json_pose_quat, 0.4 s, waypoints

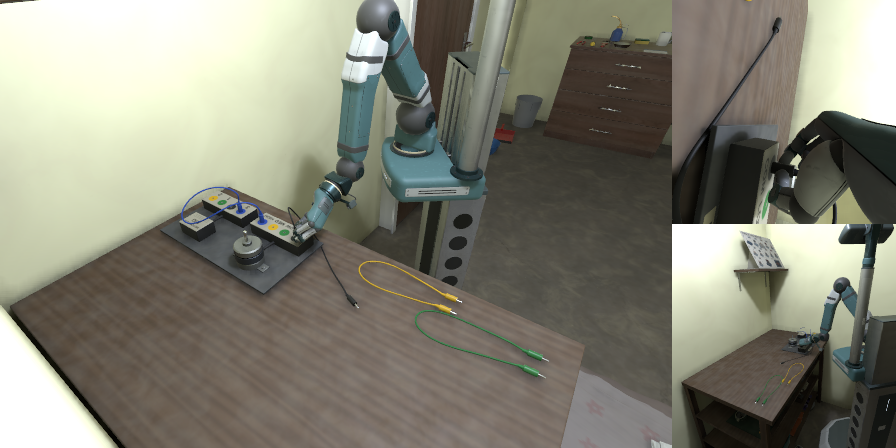R 426 316 59, 78 2 -63, 5 99 10, 1, tips 16 34 106, 18 56 110, 7 45 63. Base. Camera 327 1087 667, -2 -80 -60, -100 3 -2
{"arm": {"position": [0.426, 0.316, 0.059], "rotation": [0.431, 0.045, 0.900, 0.035], "gripper": 0.001, "thumb": [0.016, 0.034, 0.106], "index": [0.018, 0.056, 0.110], "middle": [0.007, 0.045, 0.063]}, "base": [0.000, 0.000, 0.000]}

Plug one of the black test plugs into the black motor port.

{"arm": {"position": [0.426, 0.317, 0.061], "rotation": [0.429, 0.043, 0.902, 0.033], "gripper": 0.000, "thumb": [0.021, 0.055, 0.093], "index": [0.025, 0.030, 0.090]}}
